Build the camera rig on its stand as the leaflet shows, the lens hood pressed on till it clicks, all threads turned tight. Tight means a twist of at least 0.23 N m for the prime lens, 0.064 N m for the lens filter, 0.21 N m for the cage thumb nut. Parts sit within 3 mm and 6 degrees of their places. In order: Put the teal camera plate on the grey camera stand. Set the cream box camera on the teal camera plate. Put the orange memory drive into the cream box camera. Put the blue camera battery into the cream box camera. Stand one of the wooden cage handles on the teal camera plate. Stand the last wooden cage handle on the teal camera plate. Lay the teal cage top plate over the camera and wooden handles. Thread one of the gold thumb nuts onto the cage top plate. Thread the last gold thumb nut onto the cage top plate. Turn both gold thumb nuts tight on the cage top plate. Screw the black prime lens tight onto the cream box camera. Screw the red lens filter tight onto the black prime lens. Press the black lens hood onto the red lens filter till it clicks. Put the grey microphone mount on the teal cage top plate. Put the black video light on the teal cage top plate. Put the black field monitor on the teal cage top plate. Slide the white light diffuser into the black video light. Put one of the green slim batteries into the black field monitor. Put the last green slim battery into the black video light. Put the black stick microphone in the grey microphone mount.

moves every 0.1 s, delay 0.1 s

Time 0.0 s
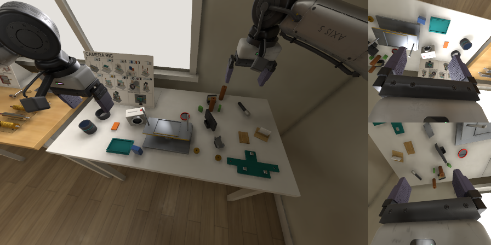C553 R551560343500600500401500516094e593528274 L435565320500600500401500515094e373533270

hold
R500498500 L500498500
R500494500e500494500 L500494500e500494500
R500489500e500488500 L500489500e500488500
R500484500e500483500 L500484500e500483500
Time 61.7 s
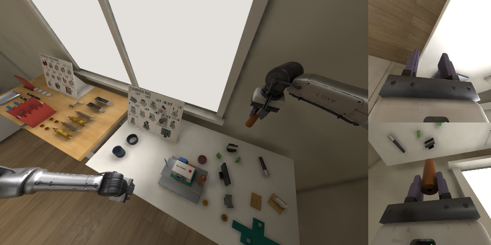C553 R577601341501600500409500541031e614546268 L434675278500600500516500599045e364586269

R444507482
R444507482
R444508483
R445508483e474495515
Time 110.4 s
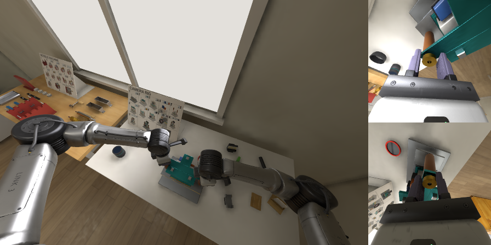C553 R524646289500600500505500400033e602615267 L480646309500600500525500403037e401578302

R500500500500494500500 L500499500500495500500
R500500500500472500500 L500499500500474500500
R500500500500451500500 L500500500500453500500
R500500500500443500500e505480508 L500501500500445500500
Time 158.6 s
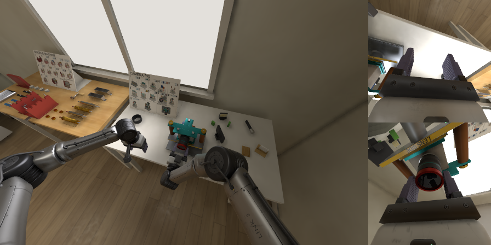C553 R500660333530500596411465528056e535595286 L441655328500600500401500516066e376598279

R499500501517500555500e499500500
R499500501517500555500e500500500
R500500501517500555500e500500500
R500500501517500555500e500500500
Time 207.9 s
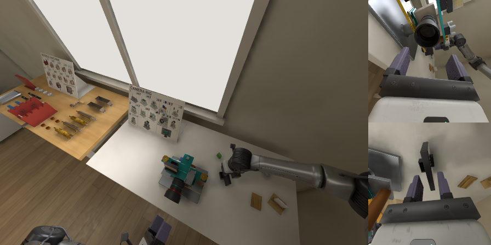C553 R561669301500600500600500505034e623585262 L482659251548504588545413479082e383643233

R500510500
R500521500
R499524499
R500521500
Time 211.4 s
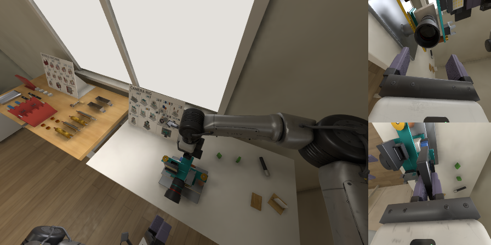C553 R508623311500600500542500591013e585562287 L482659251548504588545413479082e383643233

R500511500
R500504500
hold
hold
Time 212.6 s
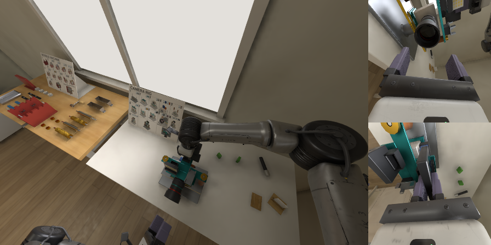C553 R508632311500600500542500591013e584567288 L482659251548504588545413479082e383643233

hold
R500502500500500500510
R500502500500500500508
hold
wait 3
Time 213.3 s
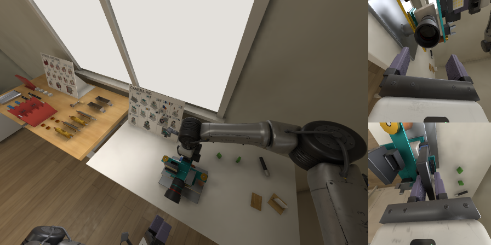C553 R508632311500600500542500591021e584567288 L482659251548504588545413479082e383643233

R500493500
R500481500
R503477499
R509483497
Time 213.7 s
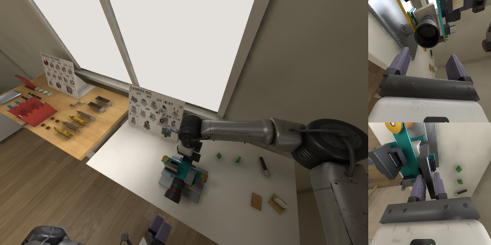C553 R508627311500600500542500591021e585565288 L482659251548504588545413479082e383643233

R520492492500503500500
R533502486500508500500
R545511482500515500540e542500481
R552517479499523500540
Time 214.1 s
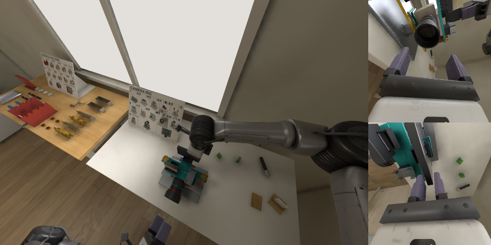C553 R519625306500600501549500587021e594563284 L482659251548504588545413479082e383643233

R556521478499528500540
R557524477499530499540
R556523476499531499539
R554521478500531499500e542509461
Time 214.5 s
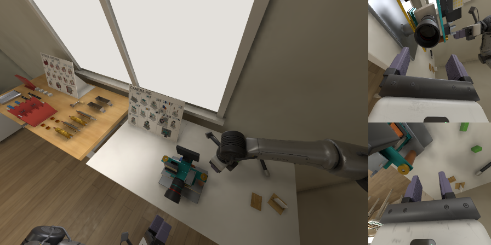C553 R543634297499600500581501559044e615566272 L482659251548504588545413479082e383643233

R554521478500530500500e539510457
R554521478500530500500e537510452
R554521478499531500500e535509450
R554521478499531500500
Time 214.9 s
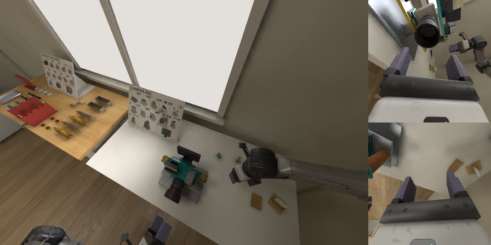C553 R567643287499600500599501516069e633571252 L482659251548504588545413479082e383643233

R554521478500530499500
R554521478500530499500
R554522478500530500500
R554522479500530500500e513502451
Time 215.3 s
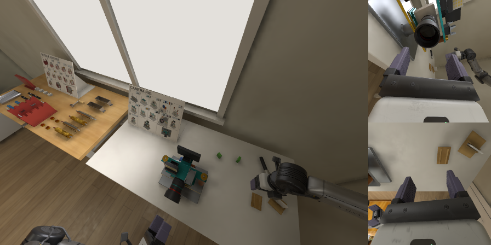C553 R591652278500600500595500469069e645574229 L482659251548504588545413479082e383642233

R553524479500530499500e509501456
R552527480500529499500e506502462
R546531481500523500500
R536534485500516500500
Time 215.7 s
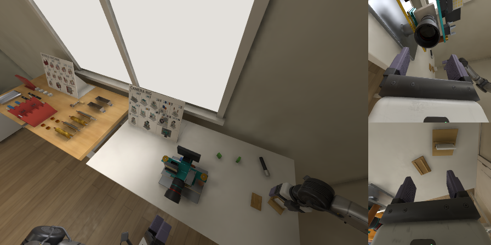C553 R614664268500600500573500431069e649576209 L482659251548504588545413479082e383643233

R524533491500509500500
R512528496
R503518498
R500507499
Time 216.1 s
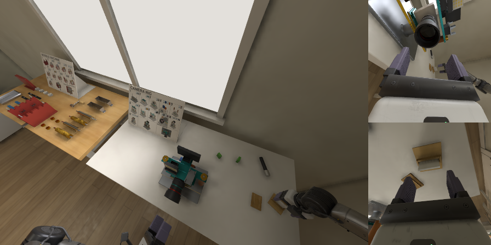C553 R623677265499600500564500423069e649579207 L482659251548504588545413479082e383643233

R500501500
hold
hold
R500509501
R500519500500500499500
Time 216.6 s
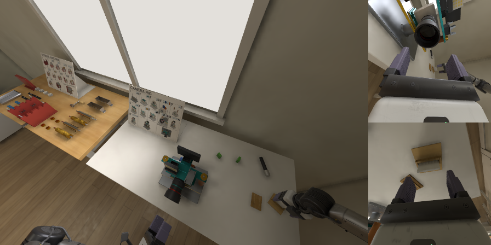C553 R623678265500600500564500424069e649580207 L482659251548504588545413479082e383643233

R500522500
R500519500
R500511500
hold
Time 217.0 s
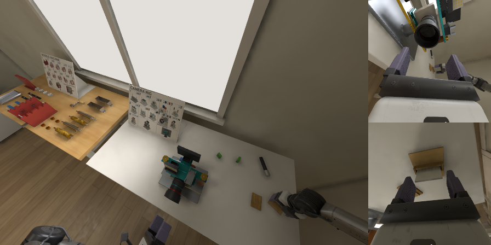C553 R623687265500600500564500424069e648583212 L482659251548504588545413479082e383643233

hold
R500499500500500500460
R500500500500500500460
R500500500500500500460
hold
R500500500500500500460
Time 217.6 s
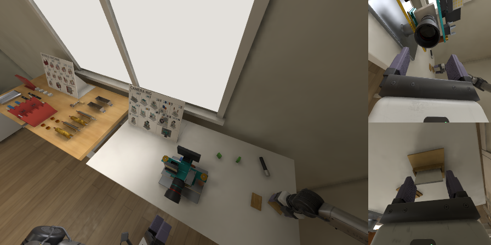C553 R623687265500600500565500424062e648583213 L482659251548504588545413479082e383643233

R500500500500500500460
R500500500500500500460
R500500500500500500490
R500500500500500500490
R500500500500500500490
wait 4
R500487500
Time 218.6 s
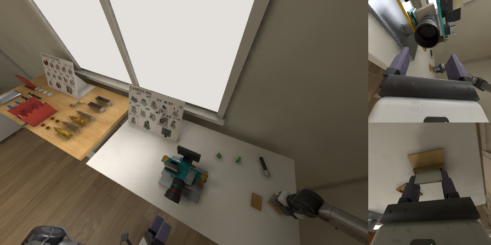C553 R623687265500600500564500424049e648583213 L482659251548504588545413479082e383643233

R498472500e503488488
R492459501e504483484
R484453503500499500500
R471454506499497501500
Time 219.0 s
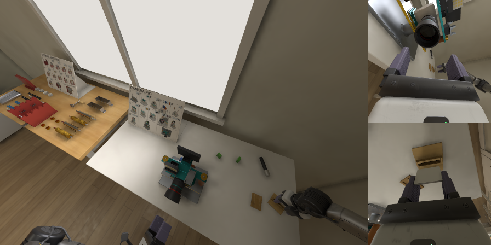C553 R621676265501600500564500424049e649579208 L482659251548504588545413479082e383643233

R459458508499495501500
R451464510500494500500
R446470510500495500500
R443475510500495500500e492498543
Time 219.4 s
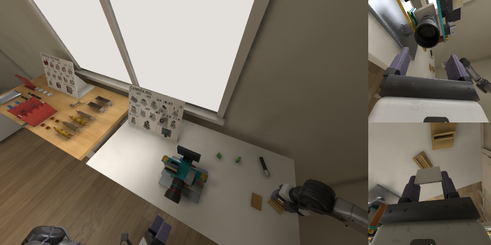C553 R605658268500600500569500428049e649576209 L482659251548504588545413479082e383643233

R443478511500494500500e489495550
R443479511500494500500
R443479511499494501500
R443479511499494501500
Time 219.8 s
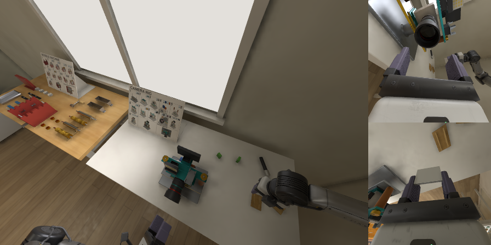C553 R580647273501600501575500434049e645574230 L482659251548504588545413479082e383643233

R443479511500495500500e469492558
R443478510500495500500
R443478511500494501500
R443479511500494501500
